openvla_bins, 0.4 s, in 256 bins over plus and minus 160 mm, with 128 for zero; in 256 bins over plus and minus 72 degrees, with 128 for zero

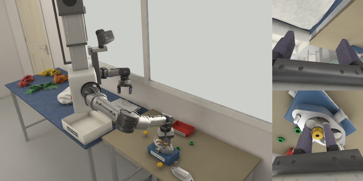R 190 336 1664, 6 89 45, -99 9 -6, 30. L -96 16 2185, 0 99 12, 91 5 -42, 94. Base. Camera 1173, -6 -89 -45

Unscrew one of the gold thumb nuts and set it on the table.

128 128 128 133 208 168 80 128 128 128 128 128 128 255 128 128 128
